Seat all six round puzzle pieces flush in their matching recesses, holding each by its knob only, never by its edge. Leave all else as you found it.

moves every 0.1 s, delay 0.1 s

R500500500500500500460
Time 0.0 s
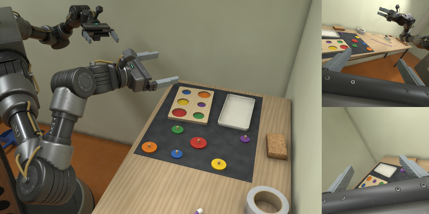C535 R511609457587509549546522414110e440638373 L448636563544510411412484455110e373667646

R504504499500500500460
R510510497500500500460
R518520494500500500460
R526528491500500500460
R531535489500500500463
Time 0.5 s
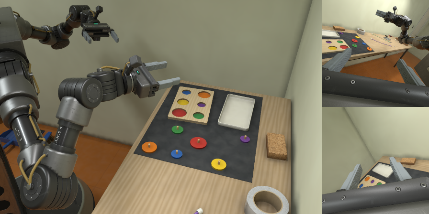C535 R516615455587509549546522414060e440645375 L448636564544510411412484455110e373667646

R533538490
R532540490499501502500
R531539490498503505500
R528539490496504509500
R526538491494505513500
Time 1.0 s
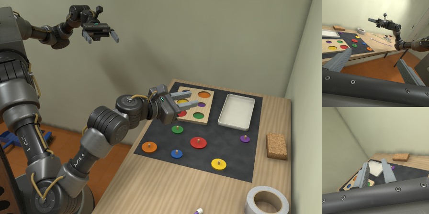C535 R532635449587514547544523413030e438666384 L448636563544510411412484455110e373667646

R525538491493506516500
R523536492493507516500
R520536492493507516500
R517534493493506516500
R515530493493506516500
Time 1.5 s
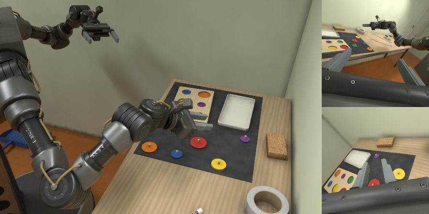C535 R544654445583543535528523407030e446656383 L448636563544510411412484455110e373667646

R514526493493506516500
R512522494493506517500
R510521496493506517500e529485522
R508520496493506516500e529483525
R506520496493506516500e526483524
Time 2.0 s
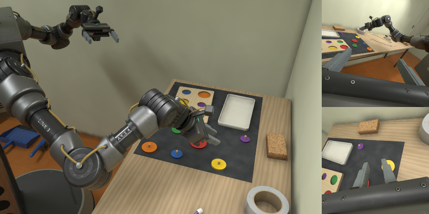C535 R551667442570568521512518402030e460647391 L448636563544510411412484455110e373667646

R505520497493506516500e525477523
R504519498493506516500e523468520
R502519498493506516500e522461520
R501519497493506516500e520460521
R500517496493506514500e517467522
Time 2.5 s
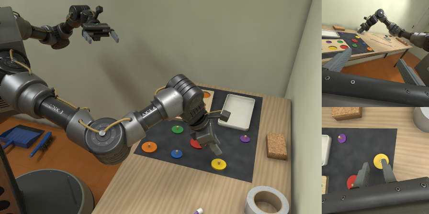C535 R553677440548587506497508400030e472633402 L448636563544510411412484455110e373667646

R500514496494505512500e516475525
R500509498496503509500e510483518
R499505499498502505500e506489511
R499502499
hold
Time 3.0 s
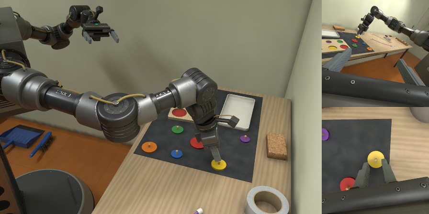C535 R553683439534594497490500401030e479621411 L448636563544510411412484455110e373668646

hold
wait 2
R500501500
R503509500
R506517500e502503504
R506519500e502498503
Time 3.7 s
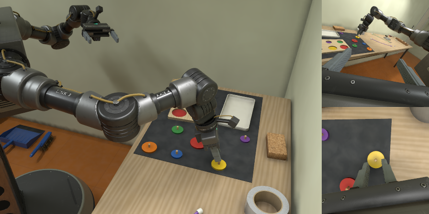C535 R554684439534594497490500400030e479621412 L448636563544510411412484455110e373667646

R505515500e501496502
R502508500e501501502
R501502500e500500500
hold
hold
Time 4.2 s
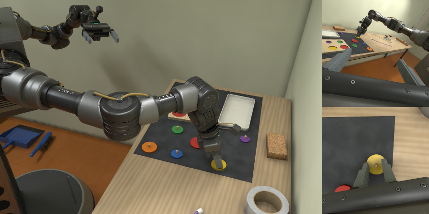C535 R556691439534594497490500400030e480621413 L448636563544510411412484455110e373668646

hold
R499500500500500500470
hold
hold
hold
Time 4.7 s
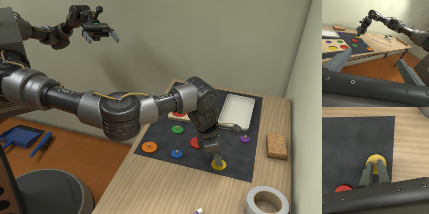C535 R556691439534594497490500400007e480621413 L448636563544510411412484455110e373668646

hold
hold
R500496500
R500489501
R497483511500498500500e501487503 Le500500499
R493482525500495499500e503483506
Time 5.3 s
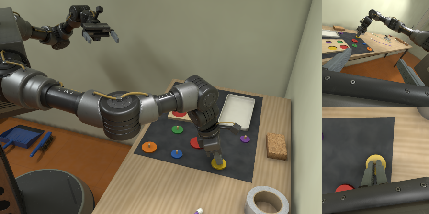C535 R556689439534594497490500400007e480620413 L448636563544510411412484455110e373668646

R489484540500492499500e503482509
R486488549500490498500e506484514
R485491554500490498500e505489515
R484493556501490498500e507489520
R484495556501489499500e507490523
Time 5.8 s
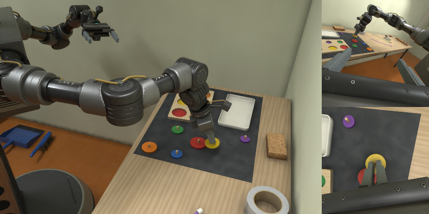C535 R551681459537593501504500400007e482612418 L448636564544510411412484455110e373668646

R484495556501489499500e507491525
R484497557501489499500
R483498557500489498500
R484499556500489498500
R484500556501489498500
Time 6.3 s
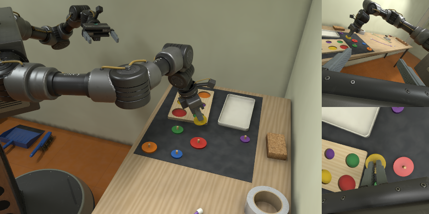C535 R543680489538592509523500403007e486609431 L448636563544510411412484455110e373668646

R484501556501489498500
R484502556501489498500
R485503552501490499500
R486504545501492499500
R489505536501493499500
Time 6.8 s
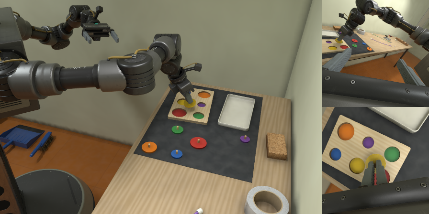C535 R536680517538591517541500409007e489610449 L448636564544510411412484455110e373668646

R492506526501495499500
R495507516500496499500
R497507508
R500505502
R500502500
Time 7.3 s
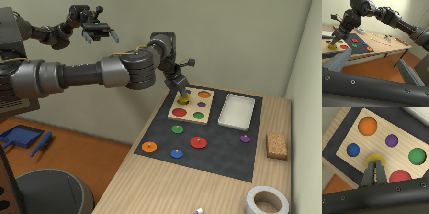C535 R533684530538590521549500413007e489612458 L448636564544510411412484455110e373668646

hold
hold
R500501500
R499503500
R498505499
R497505499501500500500e501500499
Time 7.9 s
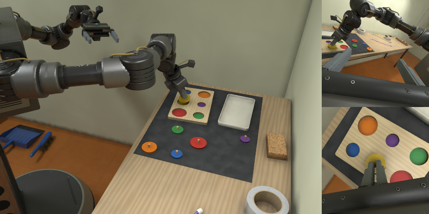C535 R533685530538590521549500413007e489613458 L448636564544510411412484455110e373668646

R498505499
R498505499
R498505499
R499504500
R499503500499500501500
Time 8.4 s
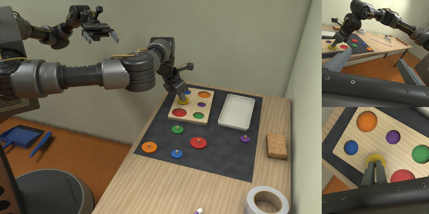C535 R532688530538590522549501413007e489614457 L448636563544510411412484455110e372668646

R499503499499500502500
R500504500498500504500
R500505500497500506500
R500506500496500506500
R500506500497500504500
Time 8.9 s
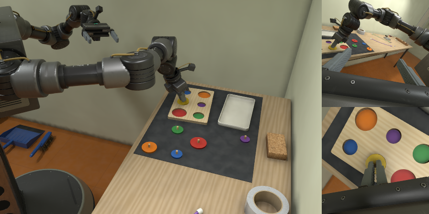C535 R532688530533592520548501413007e489614460 L448636563544510411412484455110e372667646

hold
R499505500499500501500
hold
R499504499
R500500500500500500500
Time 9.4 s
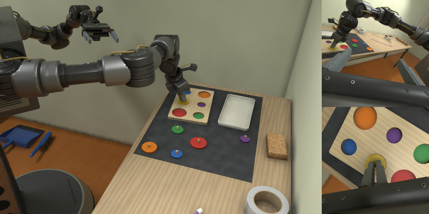C535 R532689530530594517548500412007e489613463 L448636563544510411412484455110e373668646

hold
hold
hold
hold
R500500500500500500523
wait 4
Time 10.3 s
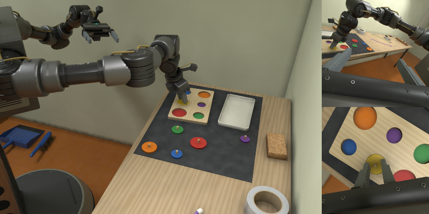C535 R532689530530594517548500412030e489613463 L448636563544510411412484455110e373668646

hold
R500497499
R499491498
R495486492500501500500
R488485480500504499500
R482487467501506498500e501486465
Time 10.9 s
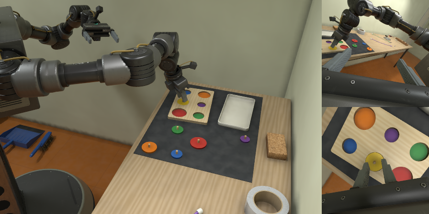C535 R530685528531594517547500412030e489612462 L448636564544510411412484455110e373668646

R477490457501508497500e498478455
R474493451501509496500e496478456
R472496450501509496500e493478457
R472497449501509497500e491481458
R473498449501509497500e490483462
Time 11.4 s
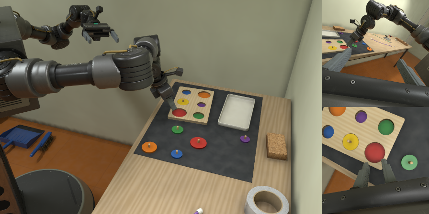C535 R517681506539591514534499406030e487602441 L448636563544510411412484455110e372667646

R473499449501510497500e489486464
R473500449501510497500e488488467
R474502449500509497500e488491469
R474503449501509496500e487493469
R476504451501509496500e488500470
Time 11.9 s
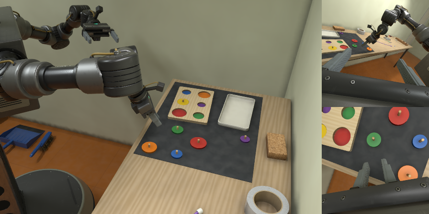C535 R503681480547588508518499402030e481595422 L448636564544510411412484455110e373668646

R479505457501508497500e489503474
R484506465500507498500e492501481
R490507474500505499500e493499488
R495507482500503499500
R498506490
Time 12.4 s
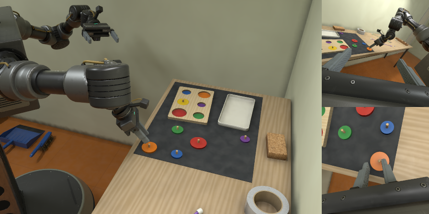C535 R494684462552585504506500400030e475596410 L448636563544510411412484455110e373667646

R500504495
R501502499
hold
hold
hold
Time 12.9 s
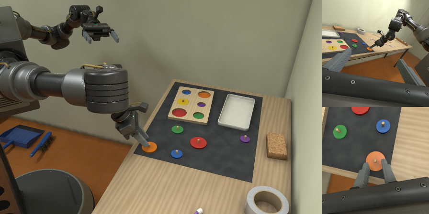C535 R494686460552585503506500400030e474597407 L448636564544510411412484455110e372668646

R504505500
R508510501
R509512501
R507509501
R504505500
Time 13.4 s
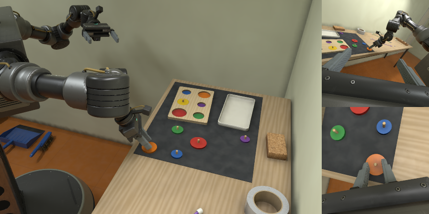C535 R497689460552585503506500400030e474600407 L448636563544510411412484455110e373667646

hold
hold
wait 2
R500500500500500500470
hold
hold
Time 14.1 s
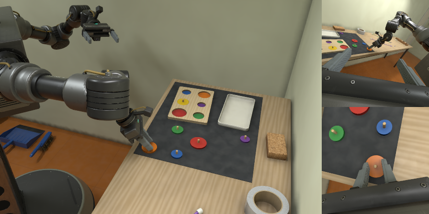C535 R497690460552585503506500400028e474601406 L448636563544510411412484455110e372667646

hold
hold
hold
R499499500
R500492501
R502485505
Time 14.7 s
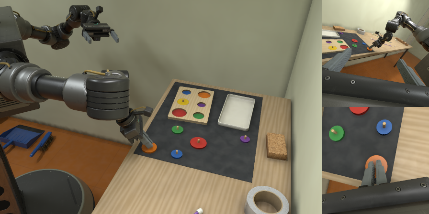C535 R497690460552585503506500400006e474601406 L448636563544510411412484455110e372668646

R510482516500498499500
R518484527500496499500
R526487537500495499500e510488527
R529490543500494499500e512491531
R531492547501493498500e511493531
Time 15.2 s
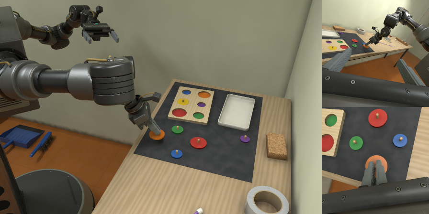C535 R506682472553585506511500401006e477596413 L448636563544510411412484455110e373668646

R531494548501492498500
R531495547501492498500
R531496547501493498500
R532497547501493498500
R532498547501493498500
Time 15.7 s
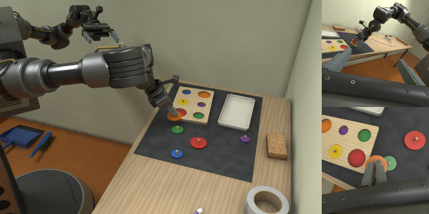C535 R523680496554583513524500403006e483595430 L448636563544510411412484455110e373668646

R532499547501493498500e507505536
R531499547501493498500e505504536
R531500547501493498500e504506537
R531501546501493498500e503510537
R531502547501492497500e502512541
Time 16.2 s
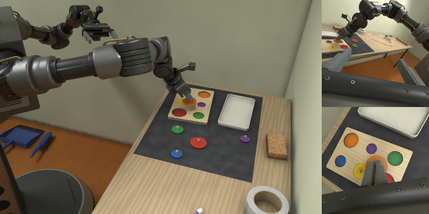C535 R540679520554582521536500407006e487597449 L448636563544510411412484455110e373668646

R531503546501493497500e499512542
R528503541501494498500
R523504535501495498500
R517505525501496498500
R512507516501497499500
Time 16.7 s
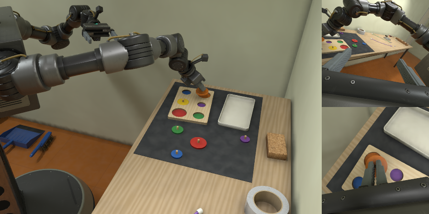C535 R554681541553580528546500411006e487604470 L448636564544510411412484455110e373668646

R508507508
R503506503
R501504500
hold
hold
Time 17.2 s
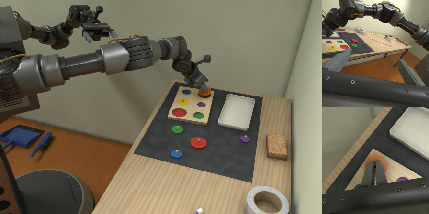C535 R557684544553579529548500412006e486608475 L448636564544510411412484455110e373668646

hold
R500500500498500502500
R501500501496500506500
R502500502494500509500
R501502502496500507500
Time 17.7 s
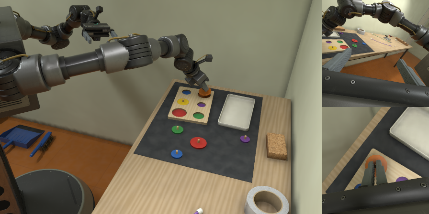C535 R557684544549583527548500412006e486608478 L448636563544510411412484455110e373668646

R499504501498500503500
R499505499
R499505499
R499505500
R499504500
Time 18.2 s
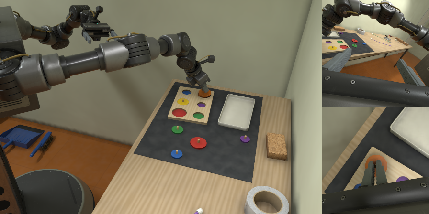C535 R557686544545586524548500412006e484610485 L448636563544510411412484455110e373668646

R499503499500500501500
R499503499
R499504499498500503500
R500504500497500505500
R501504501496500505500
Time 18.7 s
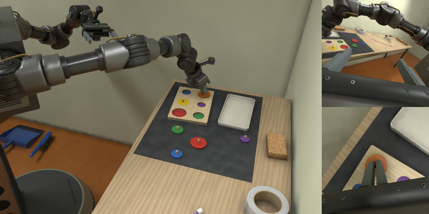C535 R557688544542588523548500412006e484611486 L448636563544510411412484455110e373668646

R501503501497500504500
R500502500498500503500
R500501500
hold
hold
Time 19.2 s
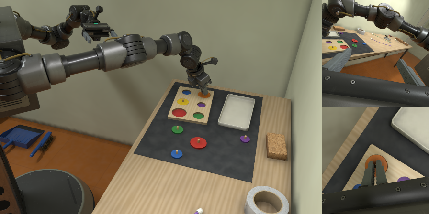C535 R557689544537591520548500412006e480615495 L448636563544510411412484455110e373668646

R500500500500500500524
hold
hold
hold
R500498500
R500492499
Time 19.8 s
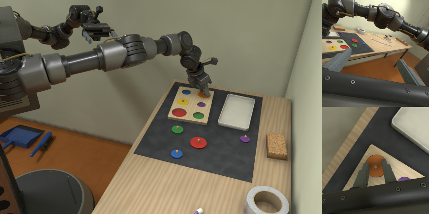C535 R557689544537591520548500412030e480615495 L448636564544510411412484455110e373668646

R501486497
R505483485500503500500
R510485470500505499500
R515488457501507498500
R517492450501508498500
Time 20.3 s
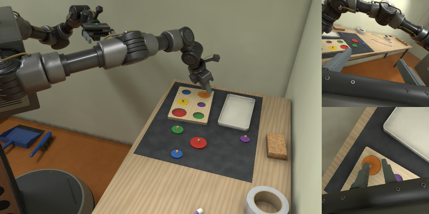C535 R559683539538591519545499411030e482610489 L448636564544509411412484455110e373668646

R518494447501509498500
R517496448501509498500
R518497447501509498500
R518498447500508498500
R518500447500508498500
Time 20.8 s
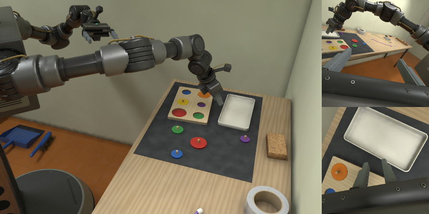C535 R567680512544589514531500405030e488606466 L448636564544510411412484455110e373668646

R519501448501508498500
R519502448501509498500
R519503449500509498500
R518505455500508498500
R516506463500506498500
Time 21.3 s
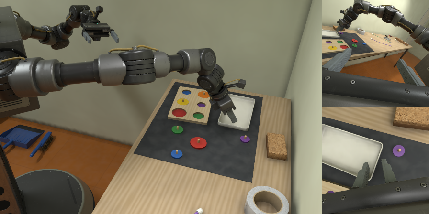C535 R576681484549587508516500401030e489607451 L448636563544510411412484455110e373668646

R513506472500505499500
R510505481500503499500
R507505490
R505504495500501499500
hold
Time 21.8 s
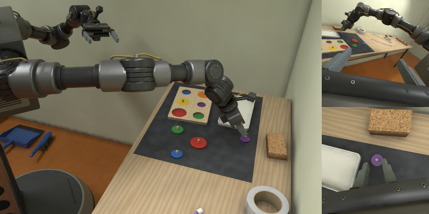C535 R582684471551586504509500400030e489611449 L448636563544510411412484455110e373668646

R500501500
hold
hold
hold
R504506500
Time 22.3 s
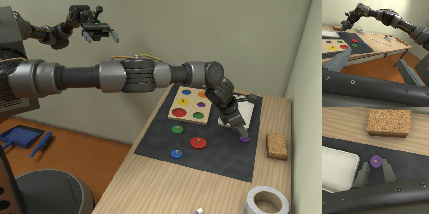C535 R583685471551586504508500400030e489612449 L448636563544510411412484455110e373668646

R508512501
R508514501
R507511501
hold
R501502500
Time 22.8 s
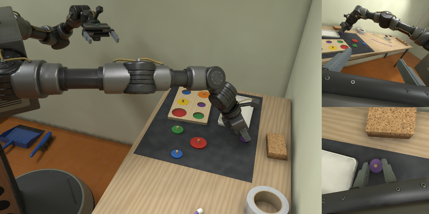C535 R586690471551586504508500400030e489618456 L448636564544510411412484455110e373668646

hold
hold
hold
R500499500500500500470
hold
hold
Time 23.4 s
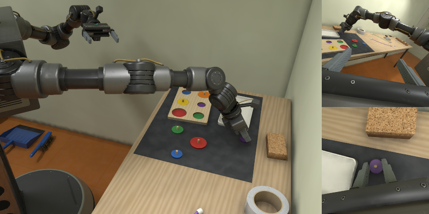C535 R586690471551586504508500400023e489619457 L448636563544510411412484455110e373668646

hold
hold
hold
R500496500
R499489501
R495483507500499500500
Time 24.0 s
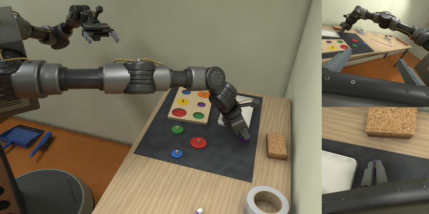C535 R586690471551586504508500400007e489619457 L448636563544510411412484455110e373668646

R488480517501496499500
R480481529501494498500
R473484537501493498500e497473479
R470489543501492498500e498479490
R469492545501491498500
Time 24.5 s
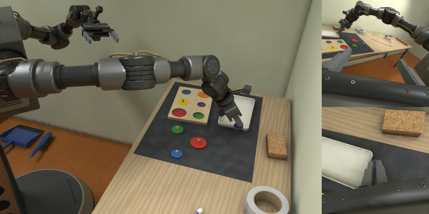C535 R579681482553584508515500401007e489608448 L448636563544510411412484455110e373668646

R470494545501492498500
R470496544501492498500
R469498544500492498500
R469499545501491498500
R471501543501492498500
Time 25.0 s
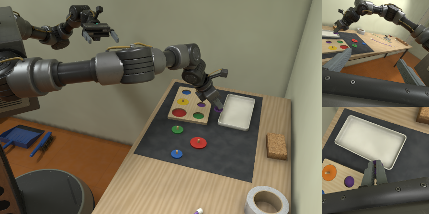C535 R564678505555582517529500404007e488603448 L448636563544510411412484455110e373668646

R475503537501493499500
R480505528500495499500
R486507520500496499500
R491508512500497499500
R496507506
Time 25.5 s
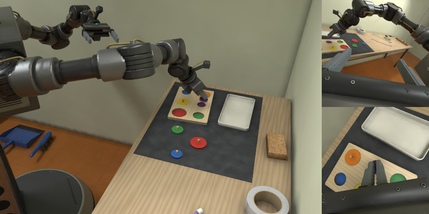C535 R553680523555580523540500408007e488603455 L448636564544510411412484455110e373668646

R499505502
R500502500
hold
hold
hold
R499499499502500496500
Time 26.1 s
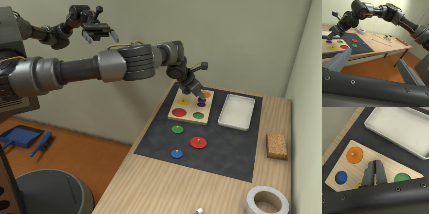C535 R552682524555580524541500409007e488604455 L448636563544510411412484455110e373668646

R498498498504500493500e500498487
R497498498506500490500
R497497498506500490500
R498500498504501492500
R499500499503500494500
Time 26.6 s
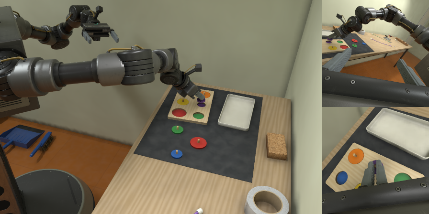C535 R551681523565570530541500409007e488605449 L448636563544510411412484455110e372667646

R499500500502500496500
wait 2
R500500500
hold
R500499500
R500496500499500500500
